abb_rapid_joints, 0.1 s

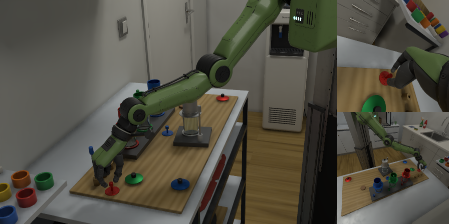R joints 42 -1 41 -47 -11, 701 -150 50, 1 -11 -99, 99 16 -1, 9, tips 15 30 124, 16 65 125, 6 44 73, -10 40 66. Torso joints 845. Base. Camera 959 793 709, -40 -81 -42, -88 47 -6
MoveAbsJ [42.4,-0.9,41.3,-46.8,-11.1], vmax, fine, tool0;
g_MoveTo 9.2;
Set_thumb [15.2,29.9,124.0];
Set_index [15.8,64.5,124.8];
Set_middle [6.1,43.7,73.5];
Set_ring [-10.0,40.1,65.7];
Set_torso [845.0];
Set_base [0.0,0.0,0.0];

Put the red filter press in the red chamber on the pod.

MoveAbsJ [42.6,-0.8,40.1,-45.7,-11.1], vmax, fine, tool0;
g_MoveTo 7.2;
Set_thumb [15.2,32.6,123.2];
Set_index [15.6,62.3,124.3];
Set_middle [6.1,43.7,73.3];
Set_ring [-10.0,40.6,65.0];
